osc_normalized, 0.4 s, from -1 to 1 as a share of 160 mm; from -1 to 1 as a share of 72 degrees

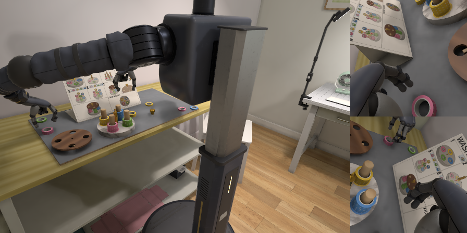R 463 84 173, 0 0 -100, 53 85 0, 59, tips 15 10 125, 24 84 125, 6 84 125, -10 41 65, -22 39 59. L 530 459 65, 0 0 -100, -26 97 0, 59, tips 15 -10 125, 24 -84 125, 7 -84 126, -10 -40 66, -21 -39 60. Base. Camera -491 569 550, 67 -59 -45, -64 -77 4

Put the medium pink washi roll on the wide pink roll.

[0.290, -0.505, 0.064, 0.000, 0.000, -0.152, -0.24, 0.000, 0.000, 0.000, 0.000, 0.000, 0.000, 0.000, 0.000, 0.000, 0.000, 0.000, 0.000, 0.000, 0.000, 0.000, -0.001, -0.003, -0.004, 0.000, 0.000, 0.000, -0.23, 0.000, 0.000, 0.000, 0.000, 0.000, 0.000, 0.000, 0.000, 0.000, 0.000, 0.000, 0.000, 0.000, 0.000, 0.000, 0.000, 0.000, 0.000]
